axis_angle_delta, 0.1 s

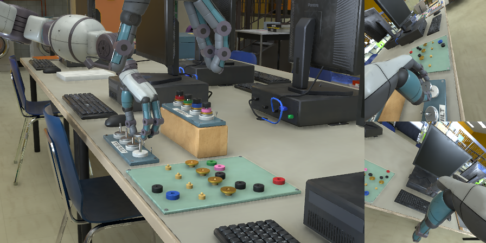R 585 -420 342, 0 0 -100, 100 0 0, 119, tips 21 -14 152, 30 130 154, 6 130 155. L 618 207 74, 0 1 -100, -62 78 0, 31, tips 21 -31 153, 34 -83 155, 9 -82 154. Base. Camera 459 -1159 428, 19 95 -23, 98 -20 1

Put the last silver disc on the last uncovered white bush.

right position: 0.0 0.0 0.0
left position: 0.0 0.0 -0.9; rotation: -0.01 -0.20 -0.98 0.2; gripper: 1.6; thumb: 0.1 -0.7 -0.1; index: -0.1 0.4 -0.1; middle: 0.0 0.3 -0.1
base: 0.0 0.0 0.0
